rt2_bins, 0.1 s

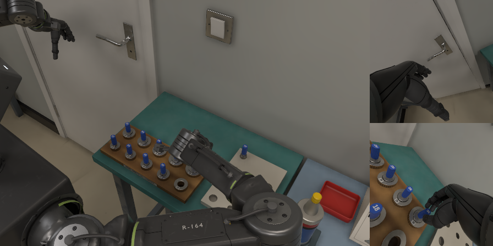R 480 -138 73, 1 1 -100, 96 29 2, 14, tips 12 24 104, 20 50 105, 5 51 105, -8 36 47, -18 35 43. L 461 350 266, -1 0 -100, -92 -40 1, 81, tips 13 10 103, 18 -89 104, 3 -90 105, -11 -90 102, -24 -88 86. Base. Camera -6 -483 846, 55 43 -72, 61 -79 0

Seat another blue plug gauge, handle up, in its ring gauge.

0 137 122 131 127 128 141 165 128 127 128 128 130 128 128 129 128 128 128 129 128 128 129 128 128 128 128 128 128 0 128 128 128 128 128 128 128 128 128 128 128 128 128 128 128 128 128 128
